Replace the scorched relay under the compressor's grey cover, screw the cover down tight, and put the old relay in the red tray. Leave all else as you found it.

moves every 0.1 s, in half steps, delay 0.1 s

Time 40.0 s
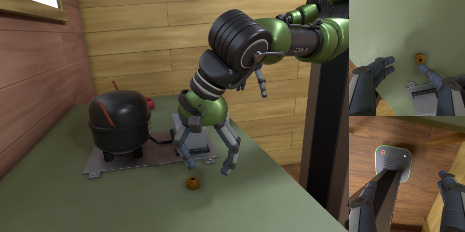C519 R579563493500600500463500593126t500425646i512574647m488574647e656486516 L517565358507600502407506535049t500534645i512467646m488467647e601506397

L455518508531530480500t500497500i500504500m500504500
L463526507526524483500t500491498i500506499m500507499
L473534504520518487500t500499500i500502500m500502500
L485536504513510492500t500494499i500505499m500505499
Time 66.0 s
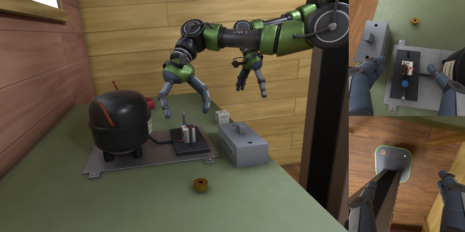C519 R579563493500600500463500593126t500425646i512574647m488574647e656486516 L510552409513582443401504484087t500553646i512449647m488449647e598506407

L500500500
hold
hold
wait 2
L500516500t500493500i500508500m500508500
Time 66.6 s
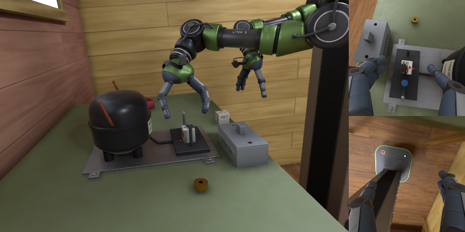C519 R579563493500600500463500593126t500425646i512574647m488574647e656486516 L509553410513582444401505484087t500553646i512449647m488449647e598506407

L500536502500502500500t500489500i500512500m500512500
L500558502t500489500i500512500m500512500
L500568500t500489500i500512500m500512500
L500562500t500489500i500511500m500511500
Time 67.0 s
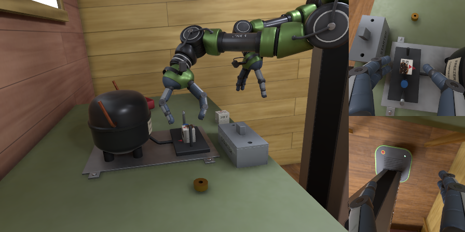C519 R579563493500600500463500593126t500425646i512574647m488574647e656486516 L509558410512582444401505485065t500542646i512460647m488460647e598506407

L500550500t500494499i500504499m500504499
L502532500500500502500t500498500i500503500m500503500
Lt500495499i500504499m500504499
Lt500487497i500510498m500510498
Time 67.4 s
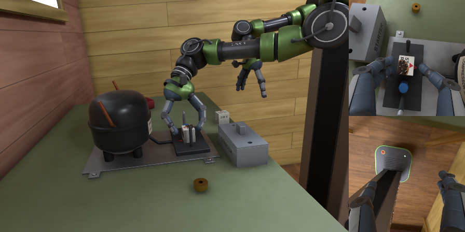C519 R579563493500600500463500593126t500425646i512574647m488574647e656486516 L509566410512582444401504485050t500534645i512467646m488467646e597505408

Lt500496500i500503500m500503500
Lt500503501i500498501m500498501
L500500500
hold
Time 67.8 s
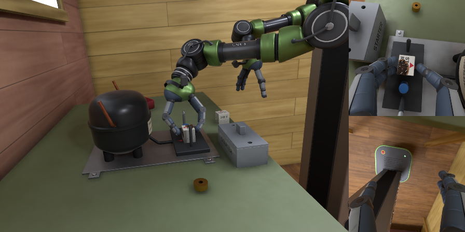C519 R579563493500600500463500593126t500425646i512574647m488574647e656486516 L509566410512582444401504485042t500530645i512471646m488471646e597506408

hold
hold
Lt500496500i500504500m500504500
Lt500495500i500505500m500505500
Lt500495500i500505500m500505500
